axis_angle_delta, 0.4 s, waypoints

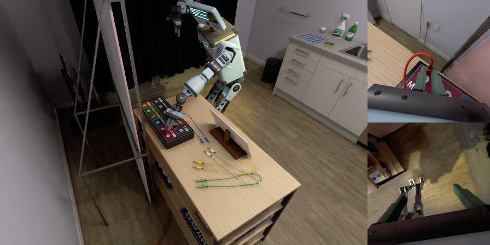R 338 -319 368, 0 0 -100, 0 -100 0, 110. L 639 728 137, 56 53 -64, 68 -73 -1, 12. Base. Camera 783 1744 1086, -18 -73 -66, -97 24 0

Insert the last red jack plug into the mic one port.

left position: -0.3 -0.4 -1.5; gripper: 0.0
base: 0.0 0.0 0.0
